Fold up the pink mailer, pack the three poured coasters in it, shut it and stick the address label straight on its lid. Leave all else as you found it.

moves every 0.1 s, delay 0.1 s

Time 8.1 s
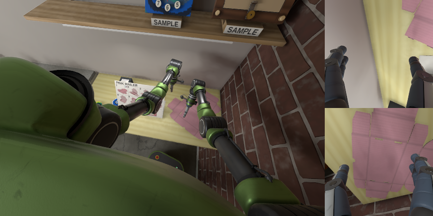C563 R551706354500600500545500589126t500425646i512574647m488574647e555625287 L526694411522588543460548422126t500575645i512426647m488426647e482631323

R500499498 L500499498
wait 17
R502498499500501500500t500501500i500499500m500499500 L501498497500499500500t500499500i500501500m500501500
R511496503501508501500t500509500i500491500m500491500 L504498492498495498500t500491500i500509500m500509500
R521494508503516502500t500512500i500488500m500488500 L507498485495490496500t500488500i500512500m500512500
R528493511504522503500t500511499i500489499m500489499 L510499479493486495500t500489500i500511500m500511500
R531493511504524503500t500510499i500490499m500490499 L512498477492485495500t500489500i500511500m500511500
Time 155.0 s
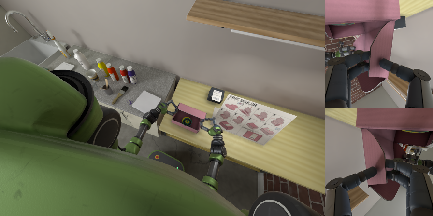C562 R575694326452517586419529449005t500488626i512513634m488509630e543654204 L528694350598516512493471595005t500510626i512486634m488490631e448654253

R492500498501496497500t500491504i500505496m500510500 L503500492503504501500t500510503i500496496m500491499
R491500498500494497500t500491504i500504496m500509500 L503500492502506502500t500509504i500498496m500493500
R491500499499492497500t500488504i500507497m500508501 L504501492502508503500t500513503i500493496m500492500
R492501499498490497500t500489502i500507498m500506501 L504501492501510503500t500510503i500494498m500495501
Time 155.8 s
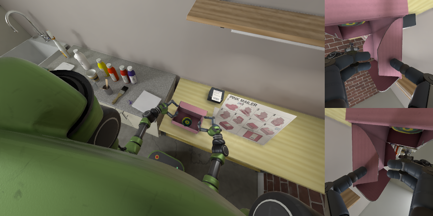C562 R570694325442521579428532439039t500467630i512524630m488523631e543654206 L529695346598520500507468594038t500531630i512476629m488477630e449655254

R525488489499487491500 L476488513506513506500
R534487490501487490500t500497499i500504500m500505500 L472487521508513505500t500503499i500496500m500495500
R539488495504487490500t500500499 L473488528510513504500t500501499
R540488504506487490500t500501502i500505501m500504501 L479488534512513502500t500499501i500496501m500496501
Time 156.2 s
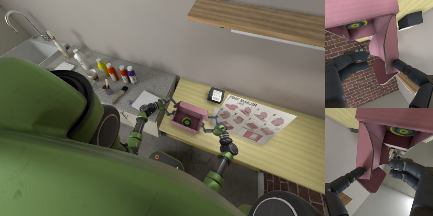C562 R576692322434527570440537429048t500463630i512528631m488528631e546655212 L523692349596526487522463590047t500536629i512472630m488472630e452655260

R536486518507487490500t500504501 L493486539513513501500t500498501m500497501
R529485528507488490500t500503500m500502500 L505485540513512501500t500498501
R518488525505491492500i500501500 L509488530509509501500
hold
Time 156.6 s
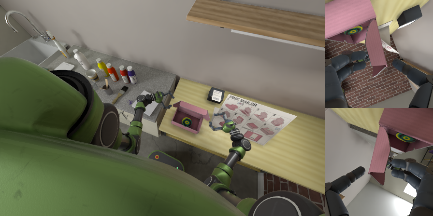C562 R588688326427530562456548424049t500465631i512532631m488532631e558655223 L519688361593531478535452580049t500534630i512468631m488468631e454655276

R502496504 L502497504
hold
R499498498
hold
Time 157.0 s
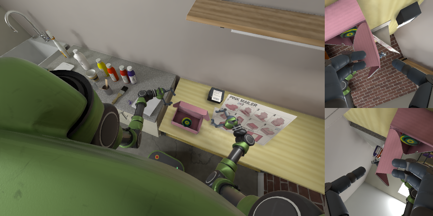C563 R590686329426532559461552424049t500466630i512532631m488532631e562655227 L521686365591532475539449577049t500534630i512468631m488468631e455654282

R494499504501498498500 L506499497502501500500
R484497512502493495500 L516497490506503501500
R473497514502487492500 L524496482508508503500
R465499510499484490500 L526498474508513506500
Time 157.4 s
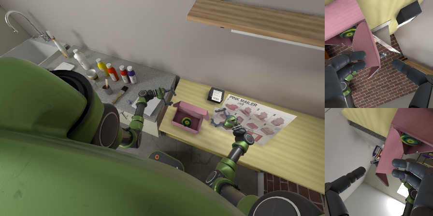C562 R589686330425533558464553423049t500466630i512532631m488532631e563654228 L522686364591533475540447575049t500534630i512468631m488468631e455655282

R462502504497482489500 L526501472507516509500
R462502502496481487500 L525503472507518510500
R468505499500484488500m500501501 L519505474509516508500
R477509493506490489500 L509509477512510503500
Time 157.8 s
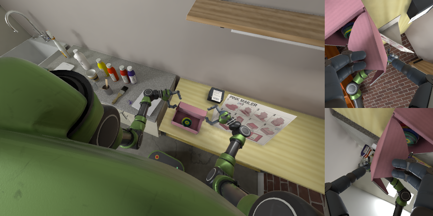C562 R577686333420543542486555417049t500466630i512532631m488532630e564654231 L531686355583543464556445563049t500534630i512468631m488468631e457654282

R484514486512496491500 L499513478515505497500
R488515481515499492500 L493515479516501494500m500499501
R490515480517500492500 L491515480517500492500
R492515482518500492500 L492515482518499491500
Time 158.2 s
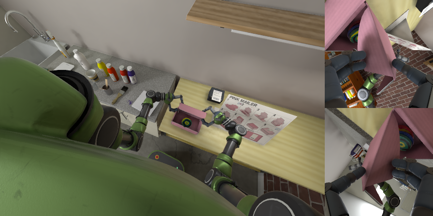C563 R571689330422549538500561421049t500466630i512532631m488533631e561655228 L533690349579549462562439550049t500534630i512468631m488468631e456655278

R492516484519500491500 L493516483518500491500
R493517485519500491500t500501500 L493517484519500491500t500499500
R492518483519500491500 L492519483519500491500
R492519482519500491500 L491520483520500490500
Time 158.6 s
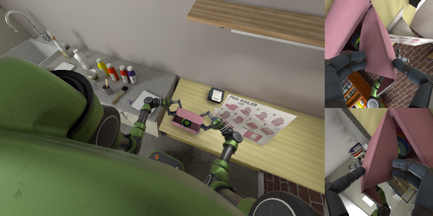C562 R569695325427548549508577437050t500466630i512532631m488533631e557655224 L530695343584547474554423534050t500534630i512468631m488468631e455656272

R493517484516500493500 L492518485516500492500
R495511490511500495500 L495511490510500495500
R498504495505500498500 Lt500498499
Rt500502500m500499500 Lt500497499
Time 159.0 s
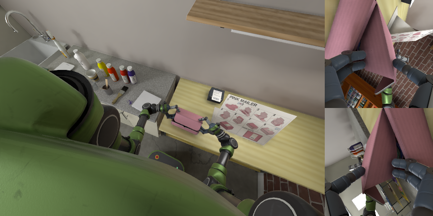C562 R567701320431544558515587453050t500466630i512532631m488533632e555656221 L528701339588543483546413518050t500535631i512468631m488467632e454656269

hold
Ri500503501
R500501500500500499500m500499500 L500500500501500501500
R503503502500497493500 L499502504506502505500
R507505504500495486500i500504501m500499500 L498504508511505509500t500497499
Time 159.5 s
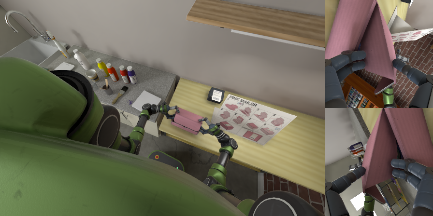C562 R566701320432544558516587454048t500466630i512531631m488533632e555656221 L527701339588543483546413517050t500534630i512468631m488467632e454656269

R510507506499493480500 L498506512516507513500m500501499
R511508507499492477500i500500499 L498507513517508515500
R510510504499492476500 L497510509518508515500t500498500
R507514499500492476500 L495514504518508515500
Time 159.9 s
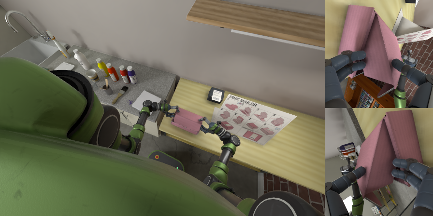C562 R569703322437557554535582455049t500466630i512534632m488532631e557655223 L527703342581556485557418501048t500533629i512468631m488467631e454656272

R503519493500492477500i500499500 L492519497518508515500
R500523488500492477500 L491523493518508515500
R499521489500492477500t500501499m500503501 L491521493518508515500t500499500
R500515492499492477500m500507503 L494514496517508516500
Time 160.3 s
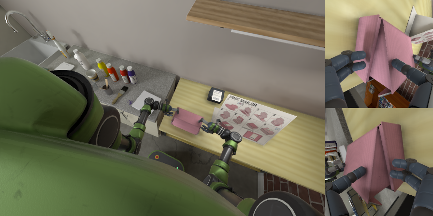C562 R572709320450572548560569459045t500467630i512533631m488527629e557655223 L525709343569572491569431479048t500533630i512468631m488468631e454656271

R504495502496493481500t500499500m500502500 L498495505512508516500
R508477510491494485500 L502478512506506516500
R510464516488495489500 L506465518501505516500t500499500
R512460519488497491500t500497503i500503503m500503503 L507459520500505514500
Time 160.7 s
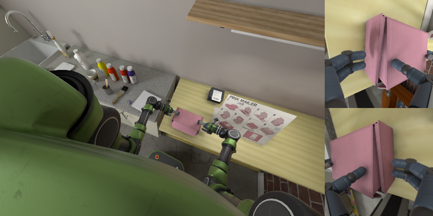C562 R573710320464584542577552462048t500467630i512532631m488532631e556656222 L523710344555584498577448463048t500533630i512468631m488468631e454656270

R516465520493504494500 L506457518504508508500
R521471521498512496500t500497505i500504505m500504505 L504455515510511500500t500504505i500496505m500496505
R524475521503519497500t500497505i500503505m500503505 L503454512514514494500
R524477522504521497500t500497505i500503505m500503505 L503454510516516491500t500504504
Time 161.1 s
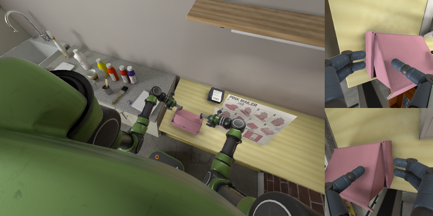C563 R578699326472590533580541456055t500463633i512536634m488536635e559655227 L525697349545589497579459455050t500533631i512467632m488467632e457655277

R518482525502518496500t500496505i500503505m500503505 L505458506517516491500
R510488530499513494500 L508465501517516491500
R496499532494504493500t500499502 L514475492516516491500
R483508532490495492500t500498504i500502504m500502504 L519482484516516490500
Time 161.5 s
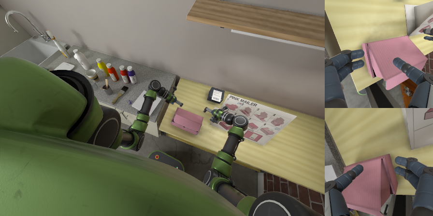C562 R585693335484590540571539441064t500459640i512540641m488540641e560655230 L527683353554584505566462435057t500537635i512464636m488464636e458655281

R474515528487488493500 L524488476516517490500
R470517526486485493500 L526492472517516490500
R468517523485484494500 L527494469517516491500
R468517523485484494500 L527495469516516491500
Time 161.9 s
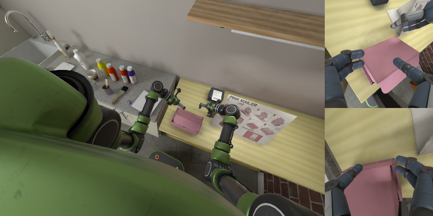C563 R579697344489596526579525443068t500457643i512542644m488542644e563652241 L534678346564577509548470418057t500537635i512464636m488464636e457655277

R468518523485484494500 L527496469516516491500
R468519524485484494500t500497502i500503502m500503502 L526496471515515491500
R468519524485484494500 L519497478511511493500
R470517522486484494500
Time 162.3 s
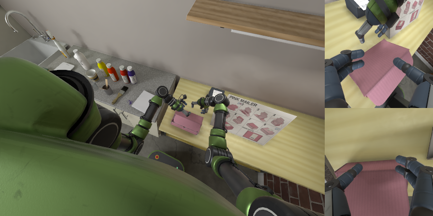C562 R569703352492599507589510456070t500456644i512543645m488543645e564646257 L544676337573568510530482406057t500537635i512464636m488464636e456655273

R478511515490489495500
hold
hold
hold
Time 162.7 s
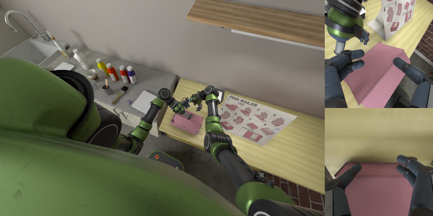C563 R561708357498600493595499468075t500454645i512545647m488545647e563638271 L546676333576565510524486404057t500537635i512464636m488464636e456655271

R500499498
hold
R498506498 L499505496504502499500
R496518496 L496515489510506497500
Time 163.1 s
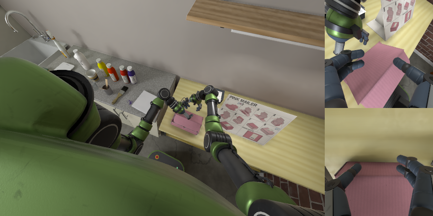C562 R561708358498600493595499468075t500454645i512545647m488545647e562638272 L546676334576565510524486404057t500537635i512464636m488464636e456656272

R493528493 L494524482515509496500
R492532490 L492529478518511495500
R492528488 L492530477519511494500
R492521487 L492530477520511494500
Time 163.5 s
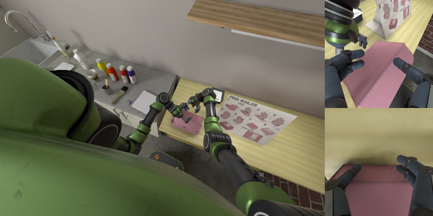C563 R559714356498600493595499468075t500454645i512545647m488545647e562638272 L545681330578561512518496402057t500537635i512464636m488464636e453656266

R494512488 L493527480520510494500
L496522487522508495500
L498519497520507497500
L500520506518507501500
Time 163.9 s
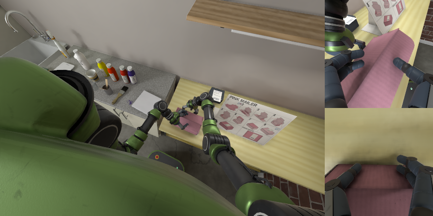C562 R557721353498600493595499468075t500454645i512545647m488545647e561640269 L543690324584552515506518402057t500537635i512464636m488464636e448655259

L500522510515506503500
L500524508514505504500t500499499
L498525502515504501500t500498499
Rt500501500 L497524496518502497500t500497499
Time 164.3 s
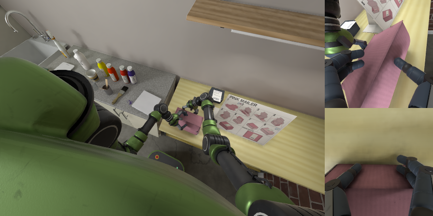C562 R557721353498600493595500468075t500453645i512545647m488545647e561640270 L543697325585549518499537407058t500539635i512464636m488464636e448655260

L496519494517501495500t500496500
L497513495
hold
hold
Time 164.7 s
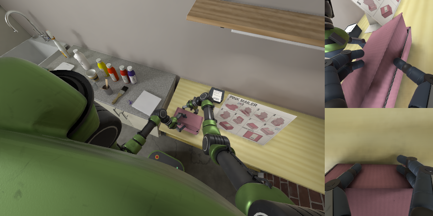C562 R557721353498600493595499468074t500454645i512545647m488545647e561640270 L542705325588542524498554416057t500537635i512464636m488464636e446655256

Lt500498500
hold
R500498499 L500499500500499500500
R502488503 L500498499494496501500
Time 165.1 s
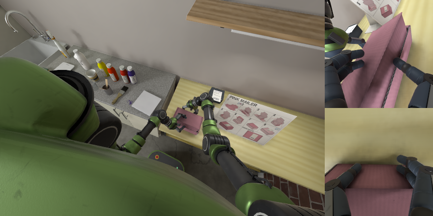C562 R557721353498600493595500468075t500454645i512545647m488545647e561640269 L542705324588541525498555417056t500537635i512464636m488464636e445654255

R505476508500498499500t500502500 L500498497487493503500
R509461509502494495500t500507500i500495500m500495500 L501499496481491504500
R512453507503489490500t500511499i500491500m500491500 L502500496479490504500
R514451504504485485500t500515498i500487499m500487499 L502503496478490505500t500501500m500502500
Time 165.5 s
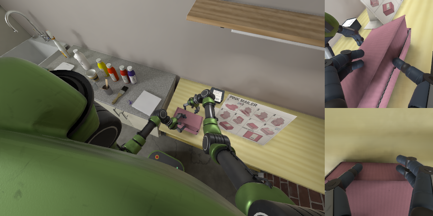C562 R559713355501600494596497471068t500458645i512543647m488543647e561639270 L542705324584547525503543410055t500536635i512464636m488463636e445655256

R516454503504483483500t500500495i500498495m500499495 L502504496477490505500
R519462504503482482500t500496500i500502500m500502500 L502505496477490504500
R521472505503482482500t500492497i500505496m500505496 L502505497478490504500t500501500m500503500
R523481506503483482500t500497500i500503500m500502500 L501505497481491504500m500504500
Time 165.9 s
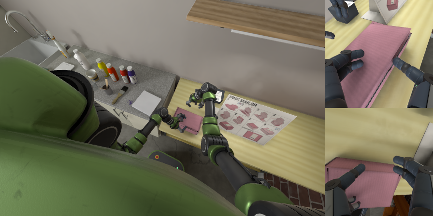C562 R564700357518598500598482487057t500463642i512537644m488538644e559640269 L543706323579556522511523403056t500536635i512464636m488462636e447655258

R524487507504483483500t500504498i500497499m500497499 L501504498484493503500
R526492507504483483500t500503493i500497493m500497493 L501504498487494503500m500504500
R527494508504482483500i500497493m500498493 L501504498488495502500
R527497507504482482500t500501493i500499493m500499493 L501503498491496502500m500504499
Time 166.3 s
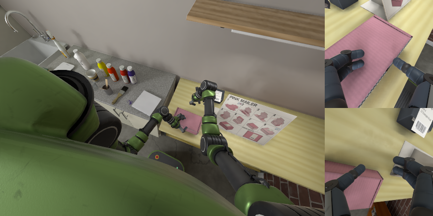C563 R573695360538592511592461507055t500463638i512536640m488536640e558640269 L543708323575564517520503402056t500537635i512464636m488463636e449655260

R527497508504482482500t500503493i500497493m500497493 L500500499494497501500
R527498507504483482500t500503497i500499498m500499498 L500492500492496501500
R527498507504483482500t500504499i500498499m500498499 L501484500487494502500t500503503i500498503m500499504
R528498507504483482500t500503498i500497497m500497497 L502476502483492503500m500497504
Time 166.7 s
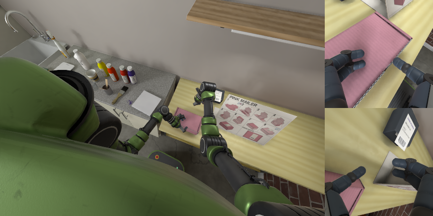C563 R583694363552582524579443523050t500466631i512534633m488534633e558641268 L543708323573567514524494403055t500537635i512464636m488466635e450655261

R528498507504483483500t500502499i500498499m500498499 L502473502481491504500t500502503m500496503
R528498508504482483500t500505498i500496499m500496499 L502474503480491504500
R528498507504482483500i500497499m500496499 L500476504480491504500t500502503i500498503m500496503
R527498507504482482500m500497499 L498480507480490504500
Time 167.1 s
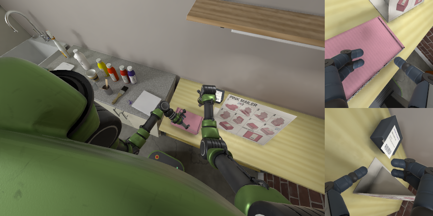C562 R591693366560571536563430533044t500469630i512531632m488531632e558642265 L543700323569572508533478408061t500540638i512462639m488463639e451656264

R528498507505483482500t500503500i500495499m500496499 L495483511480490504500
R528498507505483482500t500502499i500498499m500498499 L492488515480490504500
R527499507504484483500t500506497i500495498m500495498 L489492518480491504500
R519498505503488488500t500502500i500499500m500499500 L488495520480491504500
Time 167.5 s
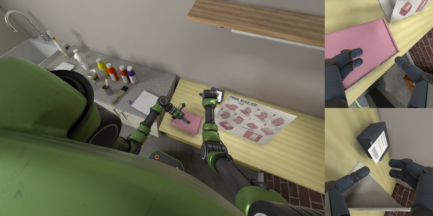C562 R602692369564554554537416540035t500474629i512526630m488526630e559645261 L542694327565576497546458422065t500542641i512460642m488459642e454656267

Rt500504499i500497499m500496499 L487496520480491504500t500503505i500496505m500497505
Rt500500501i500500501m500499500 L487496520480490504500
Rt500498501i500499501m500499501 L487495520481490504500
Ri500500501 L487495519481490504500i500500501m500500501
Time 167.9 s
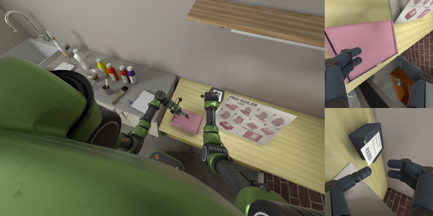C563 R605692370564548560527413541029t500477628i512524630m488524630e559646259 L537693334562577486556444439072t500545645i512456646m488456646e456655273

L488495520481491504500
L487496520480491504500
L488496519481491504500
L491497513487494503500
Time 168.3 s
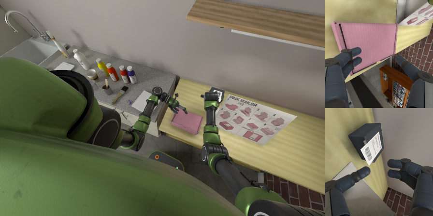C562 R605692370564548560527413541031t500475629i512524631m488524631e560646259 L534692340561576476563436456072t500545645i512456646m488456647e458655280

L495498507493496502500
hold
L500499499
hold
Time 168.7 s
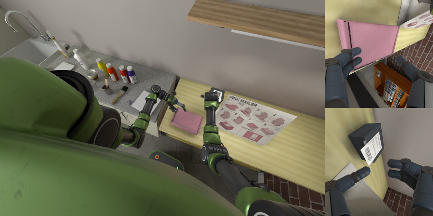C563 R605692370564548560527413541031t500475629i512524631m488524631e559646259 L532691343560574471567433468072t500545645i512456646m488456647e459654283

hold
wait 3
L501500499
hold
hold
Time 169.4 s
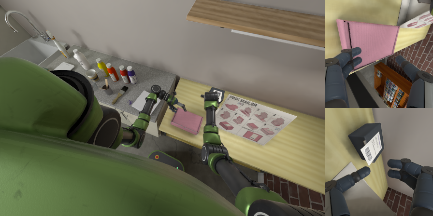C563 R605692370564548560527413541031t500475629i512524631m488524631e559646259 L532691343560574471567433468072t500545645i512456646m488456647e459654283

L500499499
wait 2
R505513499506500498500t500501500i500499500m500499500
R510527500511500495500t500503499i500497499m500497499
R514540500515500494500t500501500i500499500m500499500
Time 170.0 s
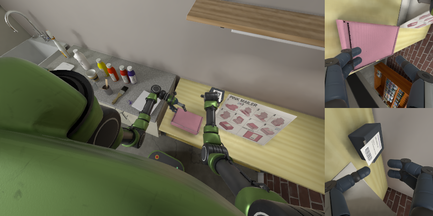C563 R606693371564547561527412540031t500475629i512524631m488524631e559646258 L532691343560574471567433468072t500545645i512456646m488456647e459654283

R515541501516499493500t500503499i500498499m500497499
R515537504514499494500t500502501i500498500m500498500
R515530508511499496500t500501500i500499500
R515520513507499498500t500502501i500498501m500497501
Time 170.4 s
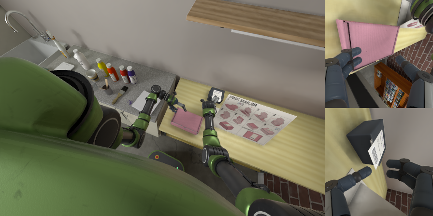C562 R611705372567532567520405525026t500478629i512522630m488521630e560647257 L532691343560574471567433468072t500545645i512456646m488456647e459654283

R515513516504500499500t500505500i500496500m500495500
R514506518i500495500m500495500
R513502518t500505500i500495500m500496500
R509500512t500501500i500499500m500499500
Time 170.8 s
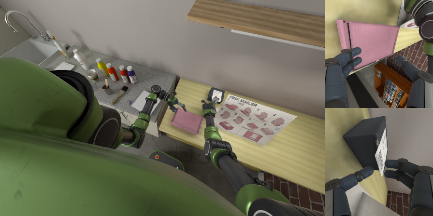C563 R616711377567526569518403518018t500482629i512518630m488517631e563642265 L532691343560574471567433468072t500545645i512456646m488456647e459654283

Rt500503499i500498499m500498499
Rt500501500i500498500m500499500
Rt500502499m500498499
Rt500502501i500498501m500497501
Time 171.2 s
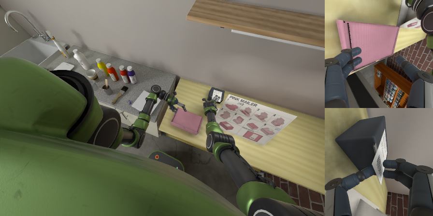C563 R618711380567526569518403518013t500485629i512515630m488514630e565638271 L532691343560574471567433468072t500545645i512456646m488456647e459654283

Rt500504500i500495500m500495500
Rt500504501i500495500
Rt500505500i500495500m500495500
Rt500505500i500495500m500495500
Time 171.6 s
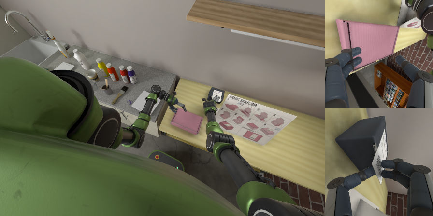C563 R618711380567526569518403519005t500488629i512511631m488510631e565638271 L532691343560574471567433468072t500545645i512456646m488456647e459654283

Rt500505500i500495500m500495500
Rt500501500i500500499m500499500
Rt500502497i500498498m500498498
Rt500505495i500496497m500496496
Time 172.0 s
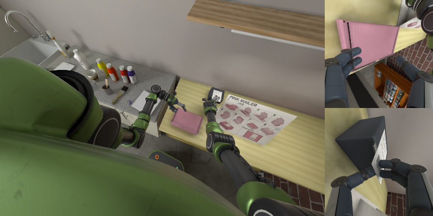C563 R618711380567526569518403519000t500492630i512508631m488508632e565638271 L532691343560574471567433468072t500545645i512456646m488456647e459654283

Rt500506495m500494496
hold
Rt500505497
R499496498
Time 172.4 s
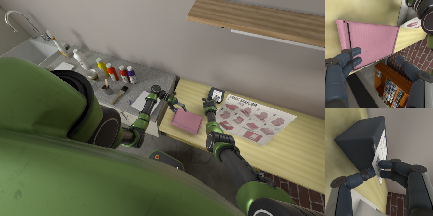C563 R618711380567526569518403518000t500492628i512508630m488508631e565638271 L532691343560574471567433468072t500545645i512456646m488456647e459654283

R499489497
R498482496
R498477495
R495471495
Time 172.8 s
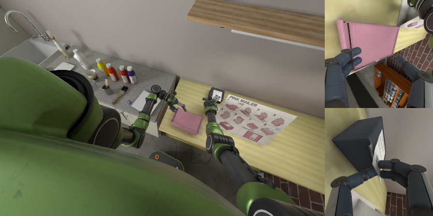C563 R618709380567526569518403519000t500494628i512507630m488507630e565639268 L532691343560574471567433468072t500545645i512456646m488456647e459654283

R491462498
R484457496
R477457490
R471466477
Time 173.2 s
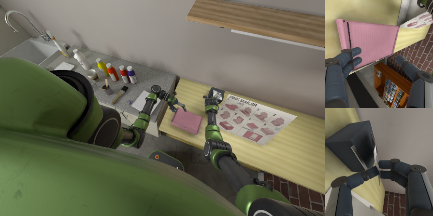C562 R616698379567526569518403519000t500494628i512507630m488506630e562644262 L532691343560574471567433468072t500545645i512456646m488456647e459654283

R467480463500501500500
R466492452500502500500
R465499447
R464502446500502499500
